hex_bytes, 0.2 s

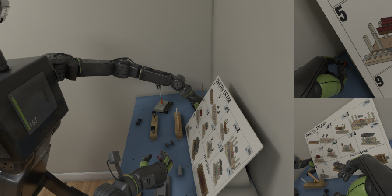R -40 504 482, 9 35 93, 100 0 -10, 30, tips 15 24 124, 24 69 125, 6 69 126, -10 40 66, -21 39 59. L 194 622 820, -1 98 -19, -99 1 11, 0, tips 33 -78 95, 28 -109 122, 5 -40 64, -10 -37 59, -22 -37 55. Base. Camera 635, -7 49 87, 99 14 0

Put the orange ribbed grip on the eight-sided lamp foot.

800800800800800800AF3800800800800800800800800800800800800800800800800800800800800800FFF80080080080D7F37FE800800800800800800800800800800800800
